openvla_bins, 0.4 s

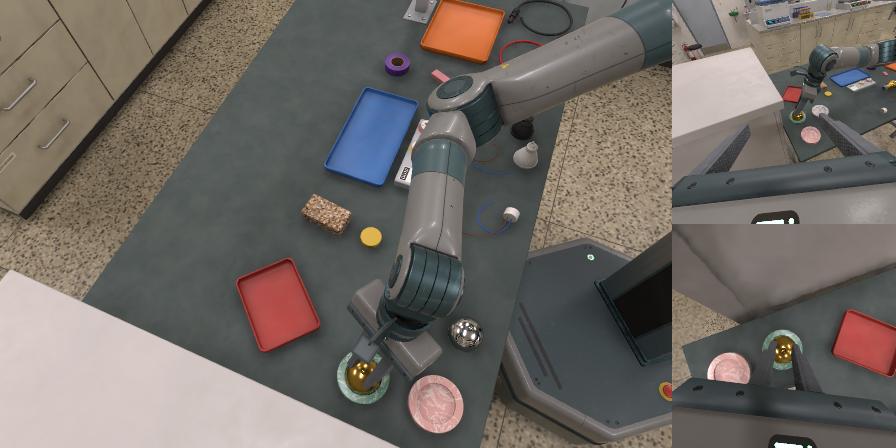R 44 230 707, -23 63 74, -61 -69 40, 28. L 200 304 378, -62 -23 75, 64 -69 33, 128. Camera 797, -3 -48 -88

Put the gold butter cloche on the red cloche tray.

129 127 127 128 128 128 56 128 128 128 128 128 128 255
